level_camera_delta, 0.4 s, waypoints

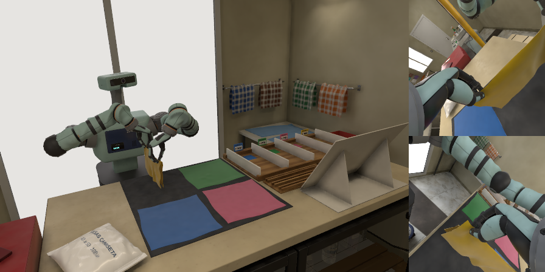R -295 425 1206, 0 100 0, 90 0 44, 0, tips 12 36 103, 17 47 104, 4 47 104. L -208 425 1031, 0 100 0, 90 0 43, 0, tips 14 -36 103, 18 -48 105, 4 -46 104. Base. Camera 589, -2 31 95, 100 5 0

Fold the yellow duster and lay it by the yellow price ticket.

R500500500t502509496i500492497m499497499 L500500500t501489495i499509496m500503499 B500500500
